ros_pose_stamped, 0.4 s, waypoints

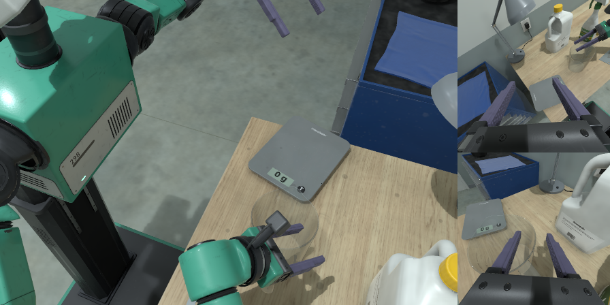R 526 -27 129, 50 65 -57, 76 -65 -9, 54. L 393 318 332, 71 -31 -63, -51 -84 -16, 80. Camera 512 -356 755, -23 58 -78, 93 37 0
right_pose: {position: {x: 0.5257, y: -0.0274, z: 0.1292}, orientation: {x: -0.813, y: -0.352, z: -0.404, w: 0.227}}
right_gripper: {position: 0.0540}
left_pose: {position: {x: 0.3934, y: 0.3176, z: 0.3324}, orientation: {x: 0.858, y: -0.277, z: 0.430, w: 0.043}}
left_gripper: {position: 0.0800}

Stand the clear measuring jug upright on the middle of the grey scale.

right_pose: {position: {x: 0.5260, y: -0.0277, z: 0.1283}, orientation: {x: -0.813, y: -0.352, z: -0.405, w: 0.227}}
right_gripper: {position: 0.0140}
left_pose: {position: {x: 0.3928, y: 0.3170, z: 0.3323}, orientation: {x: 0.858, y: -0.277, z: 0.430, w: 0.043}}
